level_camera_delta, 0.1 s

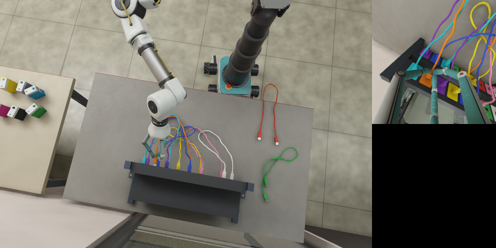R -122 1042 70, -12 82 -57, 98 1 -18, 4, tips 0 -16 201, 5 0 198, -3 3 198. Base. Camera 1218, 0 98 20, 100 0 0

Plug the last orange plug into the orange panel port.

R498497479499499500496t500512497i494500498m508492495
